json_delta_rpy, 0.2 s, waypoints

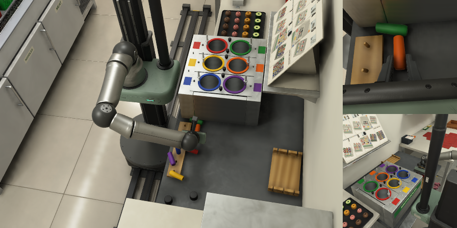R 256 360 18, -68 -1 -74, -1 100 0, 22. Base. Camera 1207 606 1501, -56 -21 -80, -21 97 -11

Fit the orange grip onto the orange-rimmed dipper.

{"arm": {"position": {"x": 0.0, "y": 0.0, "z": 13.0}, "rotation": {"roll": -0.7, "pitch": -0.2, "yaw": -0.5}, "grip": 0.00}}
